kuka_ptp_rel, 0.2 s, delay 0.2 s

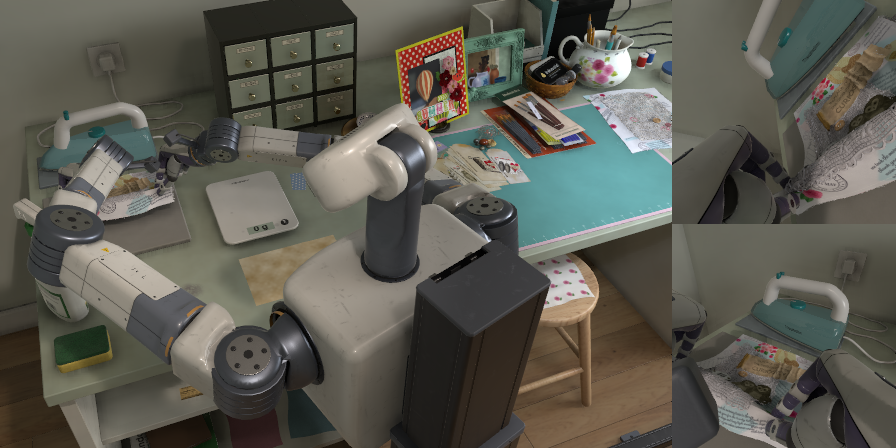R joints 76 12 -72 66 -131 50 -108, 738 67 393, 11 54 -84, 99 -7 8, 0, tips 16 34 125, 17 49 125, 6 45 65, -10 42 58, -22 41 53. L joints 102 23 -118 63 65 -54 43, 777 228 392, 11 38 -92, -99 10 -8, 0, tips 15 -38 124, 16 -55 125, 6 -45 64, -10 -43 56, -22 -42 51. Torso joints 533. Base. Camera -441 451 1344, 60 -44 -67, -60 -80 -1

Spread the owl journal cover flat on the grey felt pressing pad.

R: PTP_REL {A1 -0.90, A2 -0.14, A3 0.75, A4 -0.70, A5 4.63, A6 1.32, A7 -1.99}
R: SET_middle({middle_x 0.0, middle_y -1.0, middle_z 0.9})
L: PTP_REL {A1 -0.37, A2 -1.40, A3 -1.14, A4 -1.73, A5 3.35, A6 -2.90, A7 -2.47}
